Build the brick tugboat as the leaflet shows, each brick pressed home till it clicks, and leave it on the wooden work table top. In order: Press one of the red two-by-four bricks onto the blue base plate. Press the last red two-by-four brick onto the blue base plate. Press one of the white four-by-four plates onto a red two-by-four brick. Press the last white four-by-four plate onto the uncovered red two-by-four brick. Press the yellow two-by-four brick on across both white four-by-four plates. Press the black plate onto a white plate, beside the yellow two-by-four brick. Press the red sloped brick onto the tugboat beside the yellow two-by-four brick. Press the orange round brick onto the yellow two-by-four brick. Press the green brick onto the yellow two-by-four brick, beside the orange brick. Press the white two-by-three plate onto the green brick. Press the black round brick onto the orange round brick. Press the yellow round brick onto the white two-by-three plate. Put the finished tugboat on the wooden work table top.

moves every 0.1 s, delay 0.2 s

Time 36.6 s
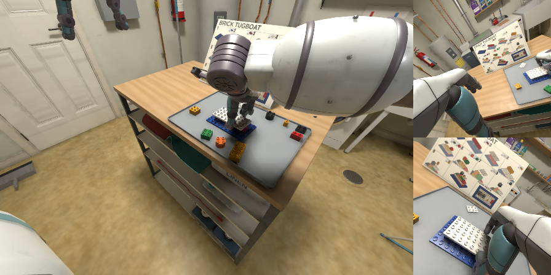C543 R528581358502600501567498575029t524524634i524593636m509556579e610519281 L433516366500600499453500412119t521514652i530370654m506370654e342531299

R500491499499497500500t498499502i500502503e502492497
R499485497500493500500t499499503i499502503
R499485492500483501500t500498503i499502503m500499506
R498490486500474501500t501501498i500498497m500499513
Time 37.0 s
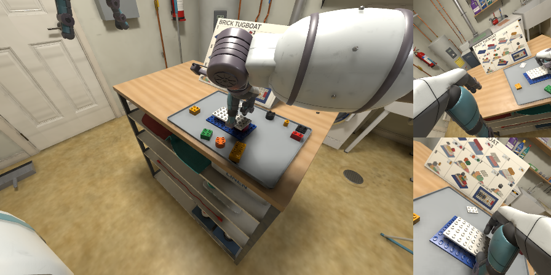C543 R528577357502600501563498578031t523523636i524595638m509556580e611516279 L433516366500600499453500412119t521514652i530370654m506370654e342531299

R498495481500470501500t501506497i501494496m500499512e528500474
R497498479500469501500t501509497i502491497e529502472
R497499479499468501500t500510498i501490499e528507472
R497501478499468501500t500507499e527511472
